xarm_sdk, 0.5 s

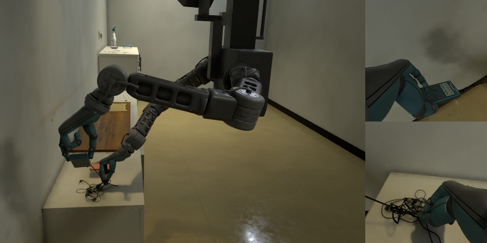R 563 42 42, 13 36 -92, 94 -35 0, 0, tips 14 44 124, 24 46 124, 6 48 124, -10 43 56. L 586 565 375, -7 2 -100, -100 -1 7, 24, tips 20 -20 124, 17 -75 126, 6 -45 63, -10 -43 55. Base. Camera 452 1412 715, -15 -95 -28, -99 15 4
right.set_servo_cartesian([562.9, 42.5, 42.4, -179.7, -22.6, 69.5])
right.set_gripper_position(0)
right.move_thumb(14.4, 44.0, 124.1)
right.move_index(23.9, 46.5, 124.5)
right.move_middle(5.7, 47.9, 123.9)
right.move_ring(-9.9, 42.6, 55.6)
left.set_servo_cartesian([586.3, 565.1, 374.6, 175.8, 1.3, -89.7])
left.set_gripper_position(216)
left.move_thumb(19.7, -20.4, 124.4)
left.move_index(17.5, -74.7, 125.6)
left.move_middle(6.3, -44.8, 63.0)
left.move_ring(-9.9, -42.9, 55.2)
base.move(0.0, 0.0, 0.0)

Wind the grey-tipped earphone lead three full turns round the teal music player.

right.set_servo_cartesian([563.1, 37.9, 38.9, -179.8, -22.1, 69.3])
right.move_thumb(20.7, 83.0, 99.4)
right.move_index(16.4, 28.0, 114.0)
right.move_middle(4.1, 30.3, 113.0)
right.move_ring(-9.8, 42.1, 55.7)
left.set_servo_cartesian([587.1, 556.0, 389.2, 175.8, 10.8, -89.8])
left.set_gripper_position(86)
left.move_thumb(17.0, -54.3, 113.4)
left.move_index(19.1, -41.8, 114.2)
left.move_middle(6.3, -44.9, 63.1)
left.move_ring(-9.9, -42.1, 55.8)
base.move(0.0, 0.1, 0.0)
